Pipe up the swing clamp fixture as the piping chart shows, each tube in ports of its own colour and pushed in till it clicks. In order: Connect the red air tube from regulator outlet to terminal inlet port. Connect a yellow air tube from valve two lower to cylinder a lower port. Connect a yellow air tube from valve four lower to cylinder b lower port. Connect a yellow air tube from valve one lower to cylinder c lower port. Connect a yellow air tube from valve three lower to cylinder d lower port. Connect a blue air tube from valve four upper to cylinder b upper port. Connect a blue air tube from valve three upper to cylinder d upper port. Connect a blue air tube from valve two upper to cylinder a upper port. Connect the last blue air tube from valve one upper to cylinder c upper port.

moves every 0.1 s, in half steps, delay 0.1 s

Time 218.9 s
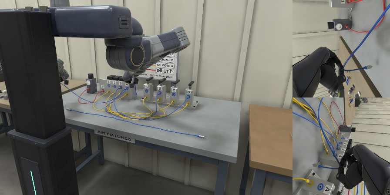C519 R480592578531564570409500541000t518538606i520552608m506545563r490543556l478542551e533518482 L356592584433564537451500413000t517461607i519449608m507455563r489457556l478459551e326509509

hold
hold
hold
hold
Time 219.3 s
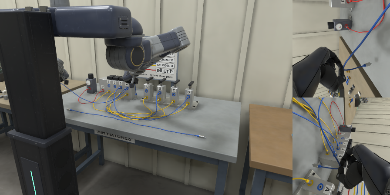C519 R480592578531564570409500541000t518538606i520552608m506545563r490543556l478542551e533518482 L356592584433564537451500413000t517461607i519449608m507455563r489457556l478459551e326509509

hold
hold
hold
hold
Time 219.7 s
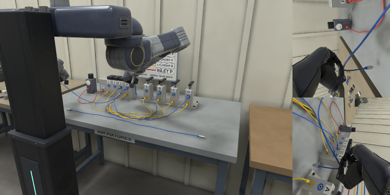C519 R480592578531564570409500541000t518538606i520552608m506545563r490543556l478542551e533518482 L356592584433564537451500413000t517461607i519449608m507455563r489457556l478459551e326509509

hold
hold
hold
hold
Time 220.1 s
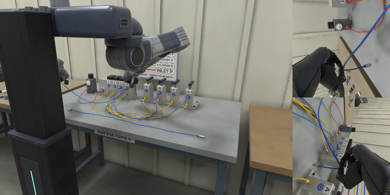C519 R480592578531564570409500541000t518538606i520552608m506545563r490543556l478542551e533518482 L356592584433564537451500413000t517461607i519449608m507455563r489457556l478459551e326509509

hold
hold
hold
hold
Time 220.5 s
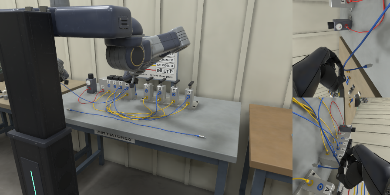C519 R480592578531564570409500541000t518538606i520552608m506545563r490543556l478542551e533518482 L356592584433564537451500413000t517461607i519449608m507455563r489457556l478459551e326509509

hold
hold
hold
hold
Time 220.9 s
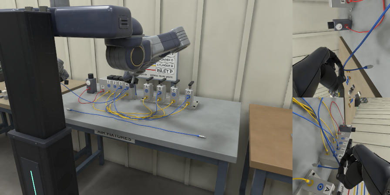C519 R480592578531564570409500541000t518538606i520552608m506545563r490543556l478542551e533518482 L356592584433564537451500413000t517461607i519449608m507455563r489457556l478459551e326509509

hold
hold
hold
hold
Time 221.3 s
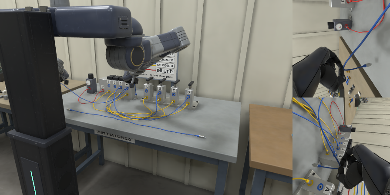C519 R480592578531564570409500541000t518538606i520552608m506545563r490543556l478542551e533518482 L356592584433564537451500413000t517461607i519449608m507455563r489457556l478459551e326509509

hold
hold
hold
hold
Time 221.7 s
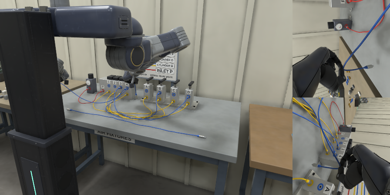C519 R480592578531564570409500541000t518538606i520552608m506545563r490543556l478542551e533518482 L356592584433564537451500413000t517461607i519449608m507455563r489457556l478459551e326509509

hold
hold
hold
hold
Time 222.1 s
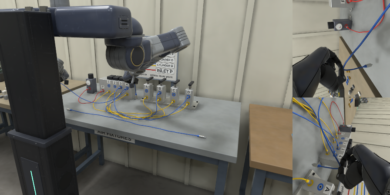C519 R480592578531564570409500541000t518538606i520552608m506545563r490543556l478542551e533518482 L356592584433564537451500413000t517461607i519449608m507455563r489457556l478459551e326509509

hold
hold
hold
hold
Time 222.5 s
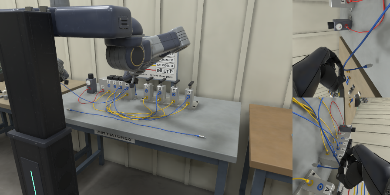C519 R480592578531564570409500541000t518538606i520552608m506545563r490543556l478542551e533518482 L356592584433564537451500413000t517461607i519449608m507455563r489457556l478459551e326509509

hold
hold
hold
hold
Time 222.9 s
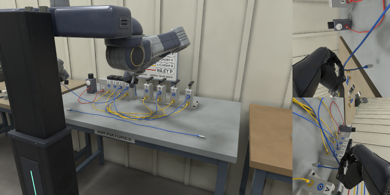C519 R480592578531564570409500541000t518538606i520552608m506545563r490543556l478542551e533518482 L356592584433564537451500413000t517461607i519449608m507455563r489457556l478459551e326509509

L500498496
R500504496 L502504495
R498510492 L504510494500498500500
R498520490 L506520495500494500500
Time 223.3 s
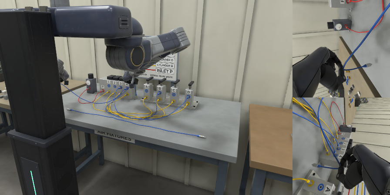C519 R479593578531564570409500541000t518538606i520552608m506545563r490543556l478542551e533520482 L357594584433564537452500412000t517461607i519449608m507455563r489457556l478459551e326511509

R497528488 L510528493500494500500
R495532485 L517534490500494500500
R491532477 L522534485502494499500e512538525
R489532468 L529530482503496501500e519534531
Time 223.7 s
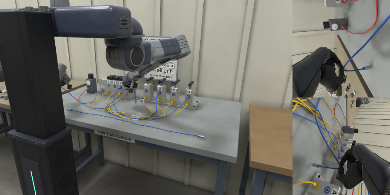C519 R478600575531564570409500541000t518538606i520552608m506545563r490543556l478542551e535528481 L360601582431564534456500410000t517461607i519449608m507455563r489457556l478459551e327518514

R486528462 L535528481500496500500e521538530
R483528459500498500500 L542528480e520540528
R482528458e505522491 L542526480500498500500e525542530
R483526459e507538483 L542528480501496502500e526542532
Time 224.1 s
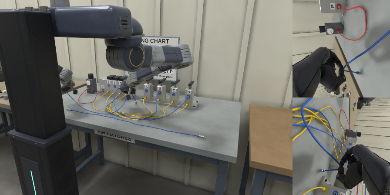C519 R474607567531564570408500540000t518538606i520552608m506545563r490543556l478542551e537536478 L368607578431564532458500409000t517461607i519449608m507455563r489457556l478459551e331526519

R485528459e508550479 L541530478e529544528
R486530460e504546480 L541530478e527542525
R485530463e501542484 L540532481e530540521
R485532463e500542482 L538534482
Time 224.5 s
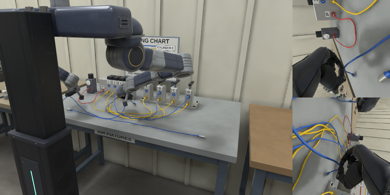C519 R471614559531564570408500540000t518538606i520552608m506545563r490543556l478542551e538547473 L377615574430564531459500409000t517461607i519449608m507455563r489457556l478459551e338536525

R485532463e499538483 L536534483
R488530466e498538481 L536532483
R489528468e498536481 L533528482
R490522474e496528487 L526522485
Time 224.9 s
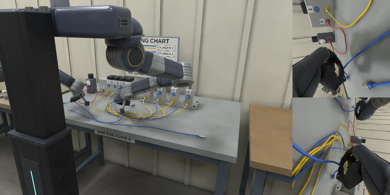C519 R468620551531564570408500540000t518538606i520552608m506545563r490543556l478542551e538555469 L384622571430564531459500409000t517461607i519449608m507455563r489457556l478459551e344544528

R494514483t501510495e496518491 L515514490
R498506490t501505497i501495496m500499503r500499502l500499501e498508496 L506506495t500499498i500500498m500500502r500500502l500500501
Rt500496501i499506499m500498507r500499504l501498505e500502500 Lt500506499i499492499m500501507r500501503l500501503
Rt500491500i498513499m500499507r500498508l501498507 Lt500511500i498486500m499500507r500502505l500501505
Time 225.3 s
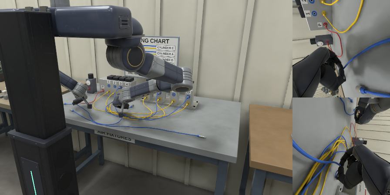C519 R467623549531565570408500540000t518538606i520553608m506544566r490542558l478540552e538558468 L386624570430564531459500409000t517462606i519447607m507456566r490457558l478459553e346547529

Rt499489501i497514500m500500506r500499505l501499506 Lt500511502i498487501m499500504r500502507
Rm500500506 Lt500506501m500500502
Rt500497500i499503500r500500502l500500502 L501498497t500502500m500500502r501501503l501500502
Lm500500502r500500502
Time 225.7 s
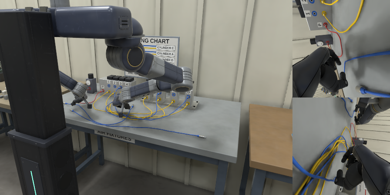C519 R467622549531565570408500540013t517527607i517566608m506543574r490541563l479539558e538558468 L386624570430564531459500409012t517472607i517434608m506456571r490460565l478460557e346547529

R500496500r500500502 L501496497m500500503r500500501
R502490504r500500502 L497490499m500500502l500501501
R505482506 L492480502
R510472517498500501500 L481470507498500496500m500500501
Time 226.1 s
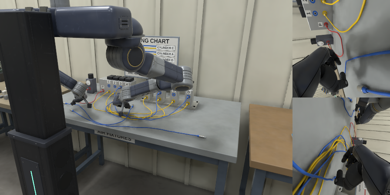C519 R467621550531564570408500540012t517528607i517566608m506543575r490541566l479539559e538556469 L386622570430564531459500409012t517472606i517434608m506456573r490460566l478460559e345545528

R514466529495500503500 L468464513497500495500l501500501
R522474545489500505500 L450472520495500489500
R528488558484500508500e482416551 L435484527492500484500e440446458
R529500566480500509500 L428492530492500479500e446446452
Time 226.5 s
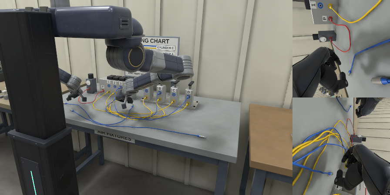C519 R472616560528571565408500540012t517528607i517566608m506543575r490541566l479539559e537541477 L376617575435570529459499409012t517472606i517434608m506456574r490460566l479460559e334535522

R529502566480500509500 L431498531492500479500
R524500551486500507500 L444500522494500483500
R515498532491500504500 L464498513497500488500
R508500512495500504500 L485496505497500495500
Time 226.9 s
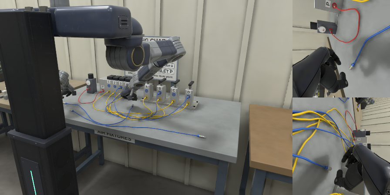C519 R476617572524579556408500540012t517528607i517566608m506543575r490541566l479539559e527526487 L364617580444579525459500409012t517472606i517434608m506456574r490460566l479460559e326528513

R504498500
hold
L501498497
L499500498
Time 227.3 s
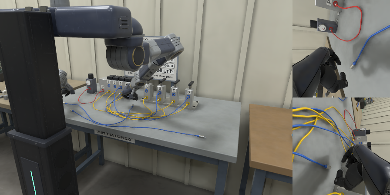C519 R477617572523580555408499540012t517528607i517566608m506543575r490541566l479539559e527526488 L363617581445580524459500409012t517472606i517434608m506456574r490460566l479460559e326527512

L500504500503504505500
L504510500506510508500e498526496
L506514504509518514500e493544486
L504518505510520517500e494552483
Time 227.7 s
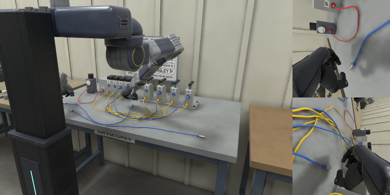C519 R477617572523580555408499540012t517528607i517566608m506543575r490541566l479539559e527526488 L364619582442575531452500412012t517472606i517434608m506456574r490460566l479460559e325533511

L504516503510518515500e498544486
L504512500508514512500e498534487
L503506501e499518494
L502502499501502502500
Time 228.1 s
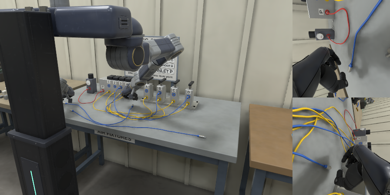C519 R477617572524580555408499540012t517528607i517566608m506543575r490541566l479539559e527526488 L364622583440568541444500417012t517472606i517434608m506456574r490460566l479460559e325540508

hold
hold
R503504496504494498500 L501498497500498500500
R504510498505486497500 L499502498500496500500
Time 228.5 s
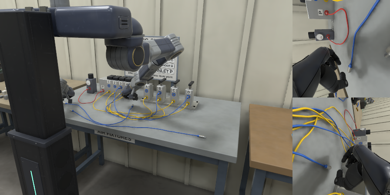C519 R477617572523579557408499538012t517528607i517566608m506543575r490541566l479539559e528527487 L364622583439568541444500417012t517472606i517434608m506456574r490460566l479460559e325540509

R506516499510478498500 L499504498500494500500
R506522499513472496500 L498506501500492500500
R508524498514470498500 L498508501500490500500
R506524499514472498500 L498508501501490502500
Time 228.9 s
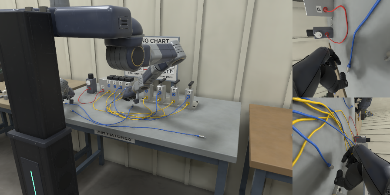C519 R477622573513574567402499520012t517528607i517566608m506543575r490541566l479539559e531535484 L363624584437568537449500414012t517472606i517434608m506456574r490460566l479460559e326542510

R506524499516476497500 L498510501502492504500
R504526498514478498500 L497514499503494505500
R504526498513486498500 L499520498504496505500
R504524498508496498500 L501522497504500505500
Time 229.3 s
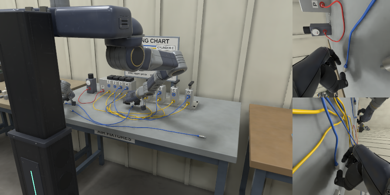C519 R478627573503566575400500504012t517528607i517566608m506543575r490541566l479539559e531546481 L363627584433566535453500411012t517472606i517434608m506456574r490460566l479460559e328547511

R501518497504500500500 L503516496502500504500
R501508497 L501508497e505518497
Le502514495
hold
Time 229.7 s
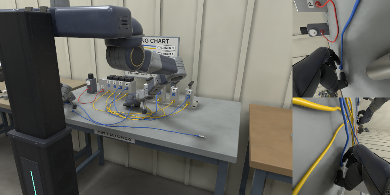C519 R478630573503564577400500504012t517528606i517566608m506543575r490541566l479539559e531549480 L363630584432564535454500411012t517472606i517434608m506456574r490460566l479460559e329550510

R499502498t501500500
Rt501504500i501496500 Lt501496500i501504500
Rt501505500i501495500 Lt501495500i501505500
Li501505500
Ri500495500 Li500505500
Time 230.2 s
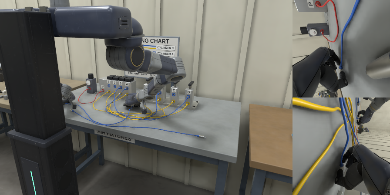C519 R478630573503564576400500504007t517531606i518563608m506543575r490541566l479539559e531549480 L363630584432564536454500411007t517468606i518437608m506456574r490460566l479460559e329550510

Ri500495500 Li500505500
Rt500501500 Lt500499500i500505500
Rt500502500i500495500 Lt500498500i501505500
Rt500503500 Lt500500499i500502499
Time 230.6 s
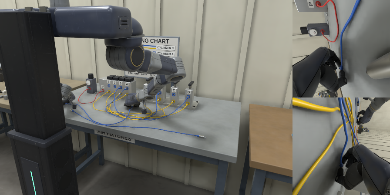C519 R478630573503564576400500504003t517533606i518559608m506543575r490541566l479539559e531549480 L363630584432564536453500411003t517467606i518441608m506456574r490460566l479460559e329550510

Rt501500500i500499500 Lt501496498i501504497m500500498r500500498l500500498
Rt501504498i501496498m500500498r500500498l500500499 Lt501493496i501507495m500500497r500500497
Rt501507496i501493496m500500497r500500497l500500497 Lt501492496i502508496m500500497l501500497
Rt501508496i502492495m500500497l501500497 Lt501491496i502509496m500500497r500500497
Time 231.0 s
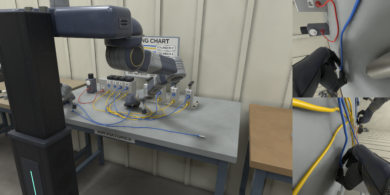C519 R478630573503564576400500504002t517534606i518558608m507543573r490541565l479539559e531549480 L363630584432564536454500411002t517466606i518442607m506456572r490460564l479460557e329550510

R503502496t501509496i502491495m500500497r500500497 Lm500500497r500500497l501500498
R503496496m500500497r500500497l501501498 L501496497m500500497l500500498
R503490496m500500497l500500498 L503490496m500500497r500500497l500500498
R502476495t501507497i501492496m500500497r500500497l500500498 L505476496t501492496i501508496m500500497l500500498
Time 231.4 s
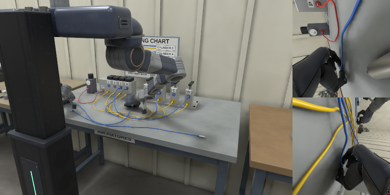C519 R478629573503565576400500504001t517535606i519558608m507543569r491541561l479540555e531548480 L363629584432565535453500411002t518466606i519443608m506456568r490460561l479460555e329550510

R499466489t500504498i500495498m500500497l500500498 L506464495t501495498i500505498m500500497r500499497l500499498
R500464487t500503499m500500497r499500497l500501498 L508462494t501496498i500504498m500500497l500499498
R501468488m500500497r499501498l500501498 L508468494m500499498
R501480493m500501498 L505480496501500502500r500499499l500499499
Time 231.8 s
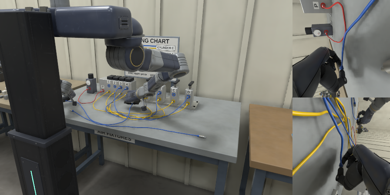C519 R478623572503564576400500504002t517534606i518558608m507543566r490540558l479540553e535543479 L364623583433565536453500412002t518466606i519442608m506456564r490459558l478459552e327546510

Ri501496498r500501499l500501499
hold
Lr499499499
L501496497
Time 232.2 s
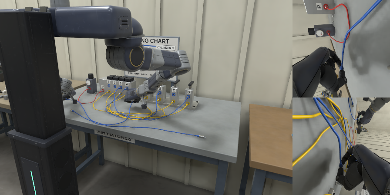C519 R478621571503565576400500504002t517534606i519558608m507544564r490541557l478541552e535542479 L365621583432564536453500412002t518466606i519442608m506455564r490458557l478458552e327546510

R502492499 L507490501500504500500
R504482500500502500500 L514484507501508497500
R505470502500504500500 L526474512501516497500
R509458505502506499500 L534462519501522497500e500464513
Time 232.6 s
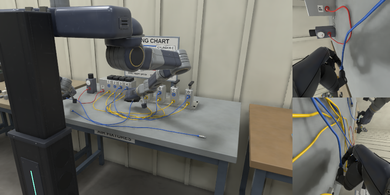C519 R478619572504565576400500505002t517534606i519558608m507544564r490541557l478541551e536539479 L367619585434565539449500414002t518466606i519442608m506455564r489458557l478458551e327543510

R510446506500506500500 L546454527502528495500e501456517
R512440507500506500500 L554450530502534495500
R512444506500508500500 L555450523502536495500
R513454505500508500500 L556454515502534495500
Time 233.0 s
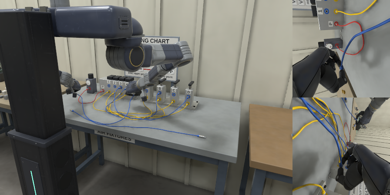C519 R481608574508564576401500510002t517534606i519558608m507544564r490541557l478541551e537529479 L378609591447566553431503427002t518466606i519442608m506455564r489458557l478458551e327533513

R513466500500508500500 L555462505502534495500t500495497i500505497r500499500
R513480498500508500500 L558466492502536495500t500496498i500504498
R513490496500508500500 L558470483504536494500e496480495
R513494494502508499500 L559476479504536494500e495488494
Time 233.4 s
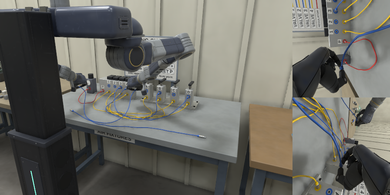C519 R484602574513565575401501516002t517534606i519558608m507544564r490541557l478541551e538524478 L391601592465567566415507448002t518466606i518442608m506455564r490457557l478458551e326528513

R513498494503508501500 L559482481502536495500
R510500493500508500500 L561484489502534495500
R510500493500508500500 L564494500502534495500
R511498495500508500500 L566500513502536495500
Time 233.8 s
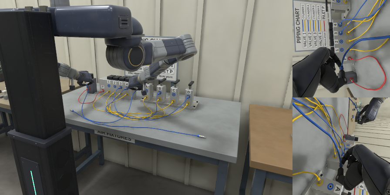C519 R486601573517564575403501522002t517534606i519558608m507544564r490541557l478541551e540525476 L405598590487567573404511473002t518466606i518442608m506455564r490457557l478458551e327528513

R511500495500508500500 L568506521502536495500
R508500494500508500500 L568510527502536495500t500495497i501506497
R511502495500508500500 L567514528502536495500t500494497m500500499r500500499
R513504498500508500500 L561514526502534495500t501493496i502507496
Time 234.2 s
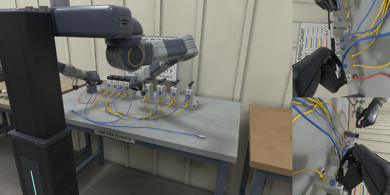C519 R488601573522564573404500528002t517534606i519558608m507544564r490541557l478541551e541526475 L421600595510566575401515500002t518466606i518442608m506455564r490457557l478458551e333536520

R513510505500508500500 L556516524502534495500t501492496i502508496
R514514511502508499500 L549518523502536495500t501493496i501507496
R516520519502508499500 L540522523502534495500t501492496i501508495
R517524525500508500500 L534524524502530495500t501491496i501509495
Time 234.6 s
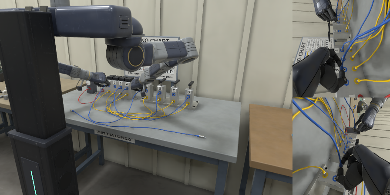C519 R492604575527564572406501534002t517534606i519558608m507544564r490541557l478541551e540531475 L433604601531564570405518526002t518466606i519442608m506455563r490457556l478458551e342546525

R516522528500506500500 L530522526500524496500t500492496i501508496l500500499
R516518530 L526516527501518497500t500495498i500505498
R516512528501502502500 L521510525501512497500t500496498i501504498
R514506524 L517506521l501500501
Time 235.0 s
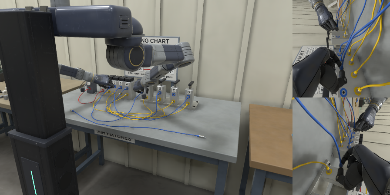C519 R495609582529564571407501537002t517534606i519558608m507544564r490541557l478541551e536534479 L440609608545563564411521541002t518466606i518442608m506455563r490457556l478458551e353552531

R508502516 L511502515m500500501
R506500508 L506498508r500500501
R503498501
hold
